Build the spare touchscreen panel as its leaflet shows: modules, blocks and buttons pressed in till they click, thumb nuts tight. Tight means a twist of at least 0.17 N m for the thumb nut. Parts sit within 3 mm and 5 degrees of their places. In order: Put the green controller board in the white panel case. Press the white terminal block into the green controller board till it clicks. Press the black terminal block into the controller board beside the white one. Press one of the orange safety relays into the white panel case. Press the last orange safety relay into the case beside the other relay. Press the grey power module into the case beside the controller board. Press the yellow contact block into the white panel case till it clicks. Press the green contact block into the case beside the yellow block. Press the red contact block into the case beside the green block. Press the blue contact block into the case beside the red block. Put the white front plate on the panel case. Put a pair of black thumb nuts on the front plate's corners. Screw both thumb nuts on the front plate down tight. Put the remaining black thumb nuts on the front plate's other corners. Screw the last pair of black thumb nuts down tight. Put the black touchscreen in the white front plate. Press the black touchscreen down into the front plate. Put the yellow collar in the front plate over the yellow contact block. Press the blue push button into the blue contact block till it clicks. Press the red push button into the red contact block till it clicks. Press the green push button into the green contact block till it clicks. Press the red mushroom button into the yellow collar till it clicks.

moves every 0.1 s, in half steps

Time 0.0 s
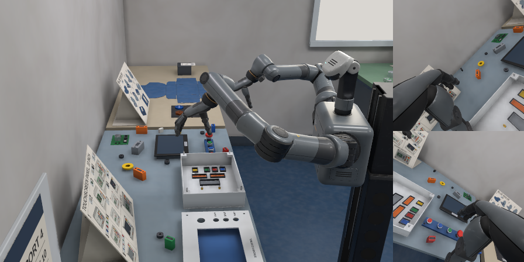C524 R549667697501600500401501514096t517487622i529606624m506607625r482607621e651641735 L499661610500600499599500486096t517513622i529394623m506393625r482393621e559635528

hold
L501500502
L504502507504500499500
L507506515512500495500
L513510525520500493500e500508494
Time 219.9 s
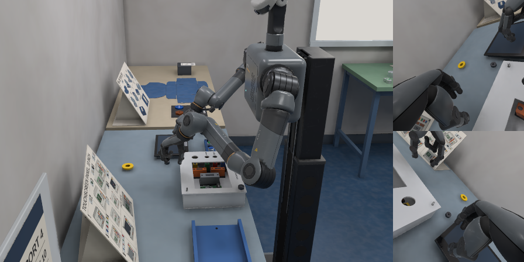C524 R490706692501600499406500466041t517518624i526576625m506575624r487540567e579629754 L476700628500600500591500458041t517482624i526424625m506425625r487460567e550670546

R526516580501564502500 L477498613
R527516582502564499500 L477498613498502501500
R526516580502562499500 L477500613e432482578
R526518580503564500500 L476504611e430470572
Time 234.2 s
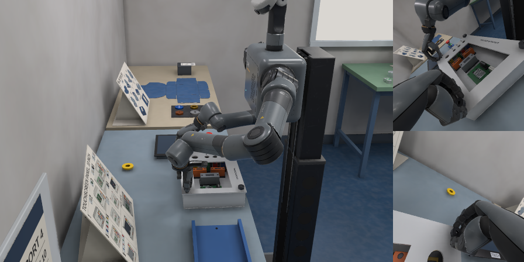C524 R489709665495600497407497537016t517531623i525566625m506562624r487541561e592672703 L492708587500600499484499401017t517471623i525438625m506437625r486457557e548626509

R502500496500584500500t501508498m500497499r500500497e455526452 L500500500502614496500t499491498i500505499
R500500497500588500500t501504499i500496499m500498500r500501500e429526468 L500500500500616497500t500496499i500502499m500503499
R500500497500590500500t500499500i500499500m500499500r500500502e431524443 L500500500499616498500t501500500i500499500m500501500
R502500496502568499500t500499500i500501500m500501500r500500502 L500500500499590498500t501501500m500499500
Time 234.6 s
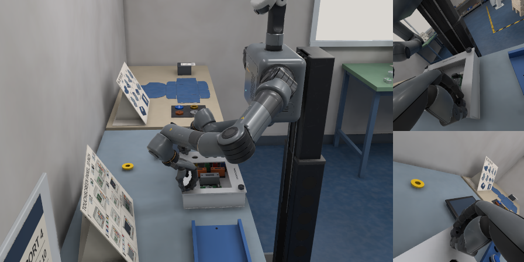C524 R489709664493600500449496586018t517530623i525566625m506562624r487541561e581677691 L492709587500600499415500447019t518472623i525437625m506437625r486457557e530631519

R502500496502532499500t500499500i500502500m500502500 L500498500499544498500t500502500i500498500m500498500
Rt500498500i500502500m500503500 L500498500500512500500t499502500i500498500m500497500
Rt500497500i500503500m500503500 Lt499503500i500497500m500497500
R501500502t500492500i501507499m500509500r500500502 L501500502t499507500i501492500m500492500r500501504
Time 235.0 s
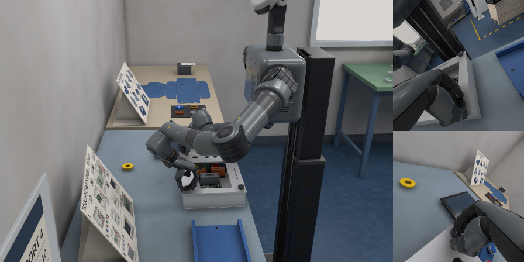C524 R489709664494600501456496590024t517527623i526570626m506566624r487541562e579678686 L492708587500600499410500457025t518474623i525434625m506434625r486457557e526632522

Rr500499504 Lt499505500r500501505
Ri500503499 Lt500504500r500501505
Rr500500503 Lr500501505
R500498500499492498500i500499500 L501498502500492500500t500501500r500501504
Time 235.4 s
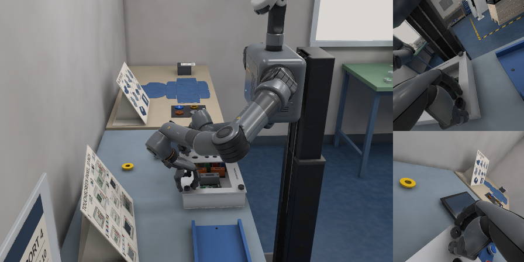C524 R489709664494600501455496589036t517521623i526574624m506573624r487540566e579678686 L492709587501600499410500456036t517479623i526427625m506427625r487459564e526632523

R494496502499452493500i500499500 L500496503501452502500r500501504
R490494503501408489500e508486606 L500494503501408502500
R494496502502388493500e511472637 L500494500500388503500
R500498503500384497500 L500496500498384501500
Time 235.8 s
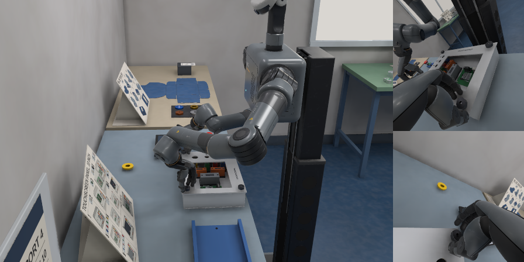C524 R488709664500600500408500540036t517521623i526574624m506573624r487541566e580675706 L491708587500600499459499409036t517479623i526427625m506427625r487460567e538630514

R501498502500392500500 L500498500500390500500
R500498500498400501500e480432626 L497500497500398503500
R499500498500406500500 L499502498500406503500e576498478
R497498500500410500500 L501500502501410502500e582524489
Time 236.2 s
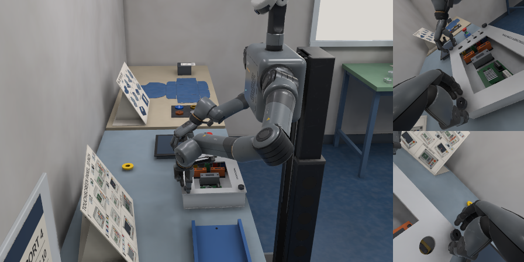C524 R488709664500600501406500467036t517521623i526573624m506573624r487541566e575661733 L491708587501600499532498405036t517479623i526427625m506427625r487460567e554626507

R500498500497412500500 L503500500501412502500
R500498500497410500500 L501500502500412503500e595576520
R500498500499406498500 L501500502500406503500
R497498503500406500500 L499500498498404504500
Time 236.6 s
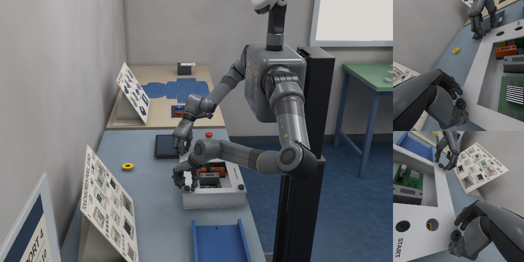C524 R488709664500600501450500413036t517521623i526573624m506573624r487541566e556639750 L492707587501600500585499447036t517479623i526427625m506427625r487460567e573641511

R495498504500410500500e399416517 L499500498497406503500
R495500504500412497500t500502500i500498500m500498500 L499500498497406503500t500498500i500502500m500502500
R498498501500406497500t500507500i499493500m500492500 L500500497497402503500t500493500i499508500m500508500
R499496498499398498500t500508500i499492500m500492500 L502500499498398501500t500497500i500503500m500502500e518584618
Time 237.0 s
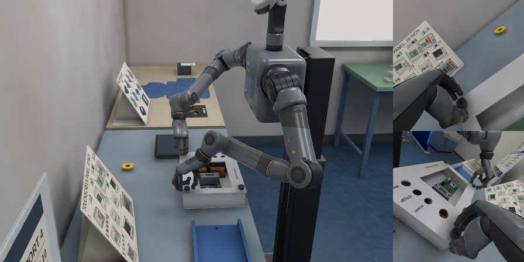C524 R488709664499600501518501402027t517525623i526569625m506568625r487541566e536628750 L492708586500600501598500518028t517476623i525432625m506432625r487460567e587663532

R500498497499390498500t500504500i500499500m500498500 L501502502497392500500t500501500i500501500m500501500
R500500497500386497500i500499500m500498500 L500502503497386500500t500497500i500504500m500504500e477564637
R500500497503384497500t500498500i500498500 L500502503497384500500
R500502497502386499500t501504499m500497499 L501502502496388498500i499506500m500506500
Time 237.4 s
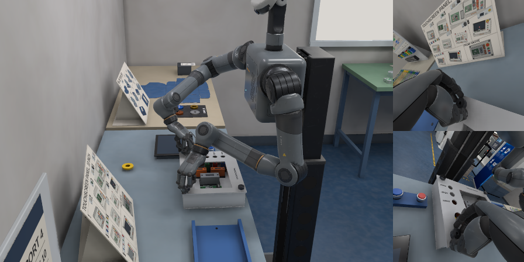C524 R488710664499600499587500450022t517527623i525566625m506565625r487541566e520633739 L492708586500600501551499586022t517473623i525435625m506435625r487460567e583677561

R499502498502454499500t501509498i500495499m500495498r500500497 L501500502497454500500t500496500
R499500498502548499500t501513497i500494498m500494498 L501500502497548500500t500499500m500501500e515490440
R503498500500602500500t501510498i499493498r500500497 L503500497500602500500t501494499i500503499m500502499r500500499
R503498500500614500500i499492498m500497499r500500497 L503500497502614499500t501489497i500505498m500504498r500500497e532452361
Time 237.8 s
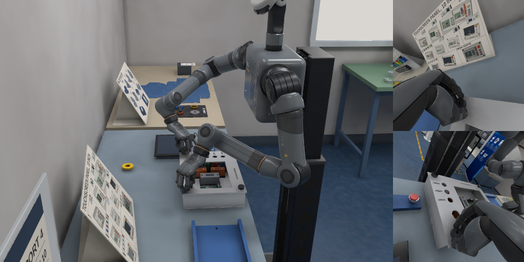C524 R488710664500600500562500422015t515531623i525565624m506561623r487541563e523633741 L492709586500600500579500562019t517472624i525437625m506438624r487460566e585675556

R503500500500612500500t503509497m500497499r500500497 L501498502502612499500t501487497i500506498m500505498
R500500500498608501500t503511497r500500497 L500498500503608500500t500487497i499508498m500506498r500500497e504424371
R501500502498602501500m500497499r500500497 L500498500503602500500t500488497r500500497
R503498500496594501500 L500498500501594502500r500500497
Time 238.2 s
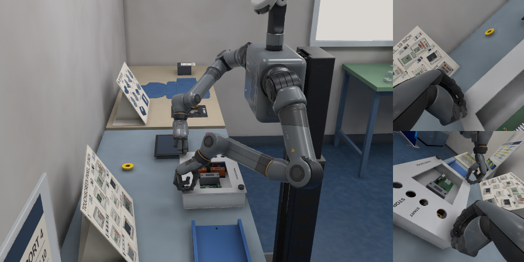C524 R488710664500600501487502401015t516531623i525565624m506560623r487541559e538628751 L492708587500600499599499487016t517470623i525437625m506439624r487459562e585660528

R503498497496588501500i499492498r500501498 L499498498503590500500t500490497m500505498r500500497
R503500495498588501500e596572493 L498498501503592500500t500491497i499507498r500500497e427394413
R502500493498592501500 L498498501503594500500i500506498m500504498
R502498496498594501500t505512497i500494498r500501499 L499498498502592499500t501491498i500504499r500499497
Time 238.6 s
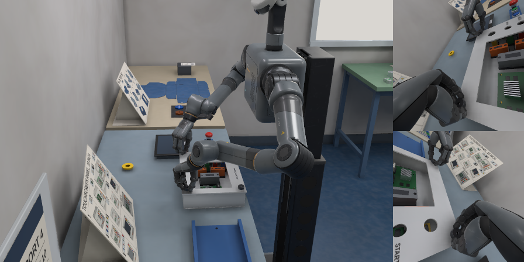C524 R488710664501600500427501431015t515530623i525563624m506560623r487542558e558641750 L492709587500600499567499426017t516472623i525439625m506439624r487459559e571638510

R500498497500590503500 L499496498502588499500t502489498i500504499
R500498497500586503500 L497498497503584497500t502487497i500505499m500504499e415440493
R502498496500588503500 L496498498503586497500i500506498r500499499
R500498494500594503500 L498496501502594499500t500489497
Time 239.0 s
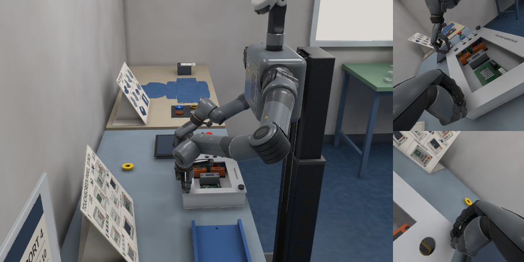C524 R488710665500600500400500492015t516531623i525564624m506560623r486542557e576662732 L492709587500600499507499400016t517470623i525437625m506438624r487458557e552625507

R498498494500598500500 L498498501502600499500t500492497i500506498
R498498494500606500500e506564364 L498498504503608497500t500492498m500504498r500499500
R498498494501614502500t503508498i500496499m500499499 L498496504503614497500t500495499i500504499m500503499
R496498495501616502500t501502500i500499500m500499500 L498496504502618499500t500498500i500501500m500501500r500501500
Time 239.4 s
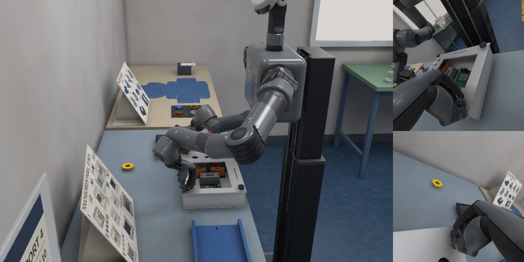C524 R488710665500600500426500568015t516530623i525564624m506560623r486542557e580675703 L492709587499600500432500427017t517472623i525438625m506439624r486457556e536630515

R498496494500602500500t500499500i500501500m500501500e466522375 L498496504500604497500t500499500i500499500m500499500r500501500
R498496494500558500500t501499500i500502500m500502500 L498496504499558498500t500500499i500498500m500498500
Rt501499500i500502500m500501500 Lt500501500i500497500m500497500
R502498499t501498500i500503500m500501500 Lt500502500i500498500m500497500
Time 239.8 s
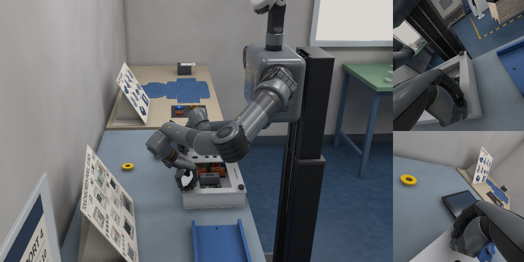C524 R488709664500600499455500589021t516527623i525566624m506563624r486542557e575678687 L491708587500600500410500456022t517474623i525435625m506436625r487458556e527632522

Rt501494500i501507500m500508500r500499502 Lt500507500i501492500m500492500r500501502
Rt501493500m500511500r500499505 Lt500509500m500491500r500501505
Rm500509500r500498506 Lt500506500r500501505
Rt500498500m500503501r500499506 Lt500501500r500501506
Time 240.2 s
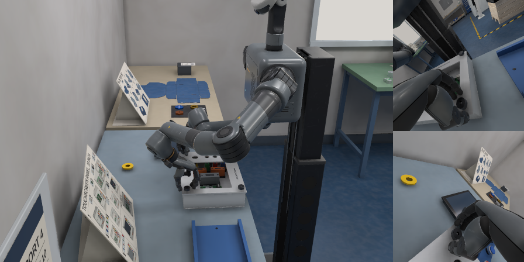C524 R488709664500600500455500589036t517521623i526573624m506573624r487541562e575678687 L491708588500600500410500456038t517481624i526427625m506427625r487459561e527632522

Rr500499505 L500500500r500501505
R498498501500466500500 L502498499500466500500r500500504
R498496501500418500500 L500496500500418500500
R501494502501392502500e528472636 L500496500500392500500e572478445
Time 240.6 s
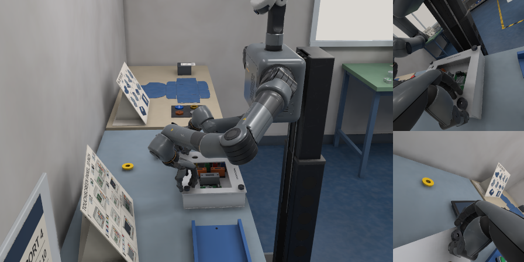C524 R487709664500600500424500565035t517521623i526573624m506573625r487540566e578677696 L491708587500600500434500425037t517480623i526427625m506427625r487460566e532631518

R503496503501384502500 L502498499498384501500r500500501
R501498502500388500500 L500498500498386501500
R500498500499394498500e483432632 L499500498500394503500
R497498500498400501500 L499502498501400502500e583500475
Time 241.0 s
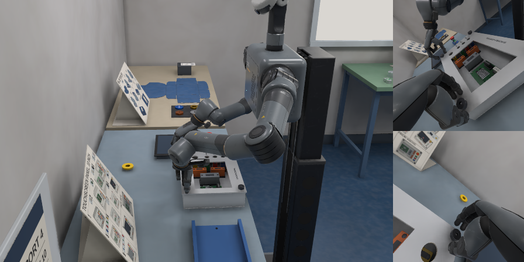C524 R488709664500600501401500487035t517521623i526573624m506573625r487540566e577666726 L491708587500600498512498401037t517480623i526427625m506427625r487460567e549625508

R497498500498406501500 L501500502501406502500e596540490
R500498500499410498500 L503498500500410503500e599560506
R500498500499408498500 L501498502500408503500
R500500500499406498500 L500500503500406503500
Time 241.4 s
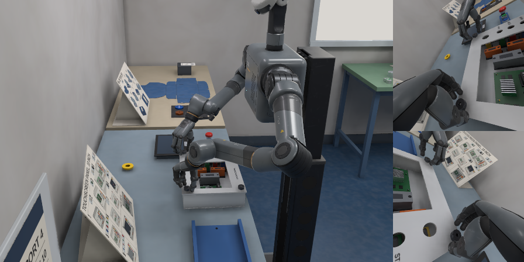C524 R488709664500600501434501425035t517521623i526573624m506573625r487540566e562646747 L492707587501600500573499431037t517480623i526427625m506427625r487460567e569637509

R497500503499406498500 L499500498500404503500e600612573
R495498504500410500500 L497500497498406504500
R495498504500412500500t500502500m500498500e414446497 L500500497497406503500t500498500i500503500m500502500
R498498501499406498500t500507500i499494500m500493500 L502500499497404500500t500493500i499506500m500507500
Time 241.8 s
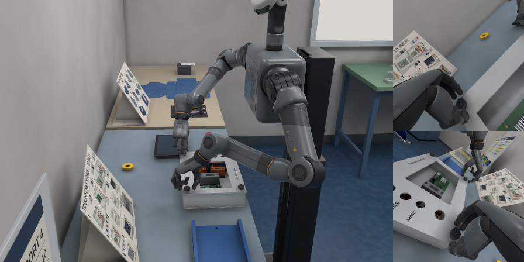C524 R488710664499600501497501400034t517522623i526573624m506572625r487540566e540627752 L492707587500600501600500496035t517479623i526428625m506428625r487460567e587659527

R500496497497398497500t500511500i499490500m500490500 L501500502497398500500t500489500i499507500m500511500e517578619
R500496497500392497500t500504500i499490500m500495500 L501502502496392501500t500494500i499507500m500505500
R499498498502386499500t500503500i500496500m500495500 L498502501496388501500t500497500i499506500m500505500
R500500497502384499500i500501500m500499500 L498502501497384500500t500500499i500502499m500501499e462548639
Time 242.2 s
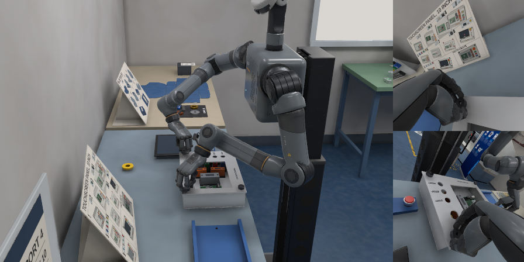C524 R488709664499600500572501431020t517528624i525565625m506563625r487540566e524631743 L492708586500600501570500571020t517472624i525436625m506436625r487460567e587675555

R499502498502384499500t501506498i500498499m500497499r500500499 L501502502497384500500t500495498i500503498m500503498r500500498
R499502498503444497500t501511497i500495499m500496498r500500497 L503502503497446500500t501489497i500505498m500504498r500500497
R500500497502540499500t501512497i500494499m500495498 L501500502499540498500t502488497m500504499
R502500499500598500500i499493498m500495498r500500497 L502500499500598500500t501491498r500500497e534476382
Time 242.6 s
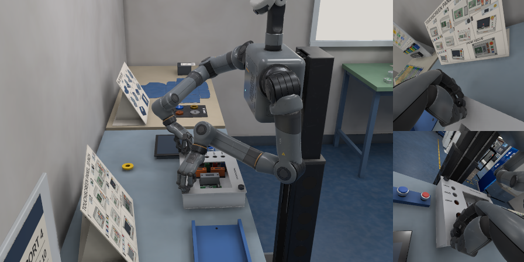C524 R488710664499600500579501439016t517530623i525565625m506561624r487540564e518633738 L492709587500600500562500579018t517471623i525437624m506437624r487460564e584678567

R502500499500614500500i499492498r500500497 L503500497501612502500t501490498m500505499r500500497
R502500499497614500500t502511497r500500497 L500500497502612499500i500505499m500505498r500500497e522444361
R500500500497610500500r500500497 L499500498502610499500t500489498i499506499m500506498r500500497
R500500500498602501500r500500497 L497500500503604500500t500489497r500500497
